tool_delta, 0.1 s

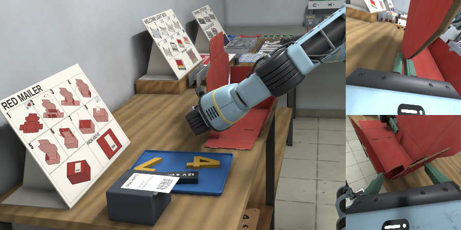R 318 435 1660, -73 54 -41, -66 -43 62, 108. L 114 487 1474, 31 19 93, 95 -1 -31, 7. Base. Camera 541, -2 31 95, 100 6 0

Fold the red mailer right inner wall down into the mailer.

R519503526497496496496 L499499501495500502497 B500500500
